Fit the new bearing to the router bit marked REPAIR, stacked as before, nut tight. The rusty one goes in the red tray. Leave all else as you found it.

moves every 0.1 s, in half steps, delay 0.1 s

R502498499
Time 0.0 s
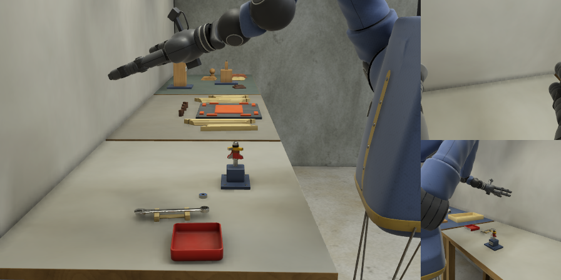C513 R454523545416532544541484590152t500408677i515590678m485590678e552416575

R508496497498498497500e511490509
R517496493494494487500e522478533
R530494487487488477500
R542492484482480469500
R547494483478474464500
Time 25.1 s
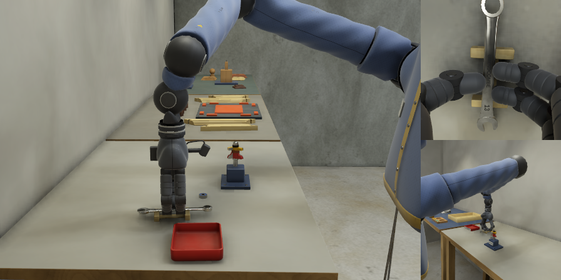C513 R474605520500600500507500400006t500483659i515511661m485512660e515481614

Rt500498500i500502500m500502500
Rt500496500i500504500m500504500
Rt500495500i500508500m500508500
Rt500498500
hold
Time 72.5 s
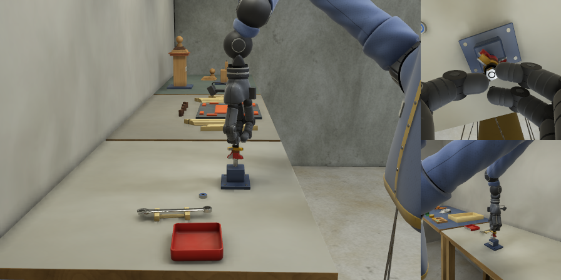C513 R515579580500600500532500595002t500486659i515514661m485507658e558446669

R503498505500404500500e509490499
R502498503500406500500
R501498504500408500500e508490497
R499498503499408498500
R499498503500408500500e507490496
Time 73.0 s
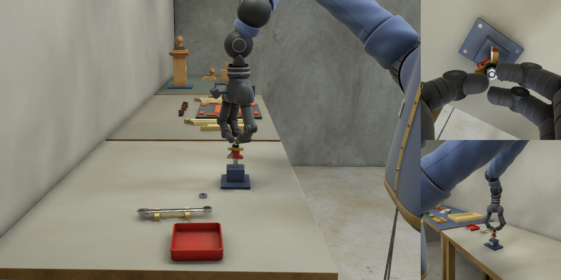C513 R515579582500600500439500579002t500486659i515514661m485507658e561442668

R499498503500420500500
R500498500500452500500
hold
hold
R502498499500506500500
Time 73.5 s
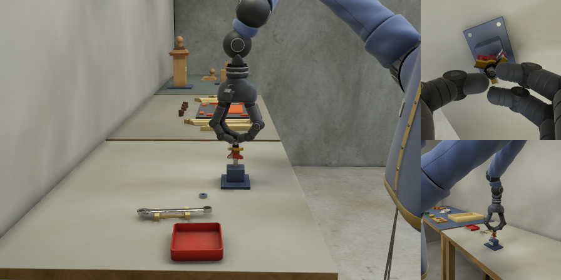C513 R514579582500600500410500543001t500486659i515514661m485507658e562440667

R503498498500516500500t500502499i500497499
R503498498500532500500t500499500i500501500
R504498495503550501500t500498500i500502500m500502500e495506503
R506498494503572501500t500496500i500504500m500504500
R504498492500586500500t500495500i500505500m500508501e493512507
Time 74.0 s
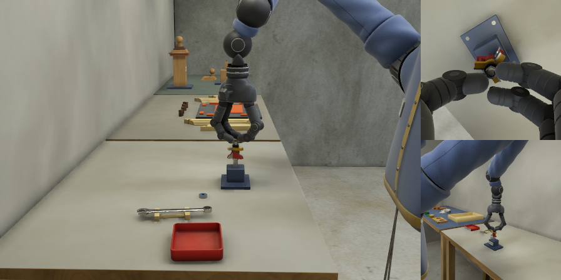C513 R514579582500600500422500562003t500486659i515515661m485507658e561441668

R503498493500592500500i500502500m500508502e492514510
R502498492501594502500i500501499m500507502
R503498491501596502500e490518507
R502498492500594500500e492514506
R500498493500592500500
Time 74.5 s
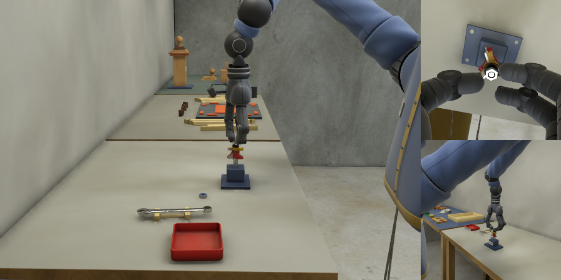C513 R515579581500600500496500600014t500481659i515518660m485516660e559445669

R500498493501592502500
R499498491501594502500e489516505
R497498492500594500500i500499500e491514504
R497498495500596500500e490516507
R495498496500598500500
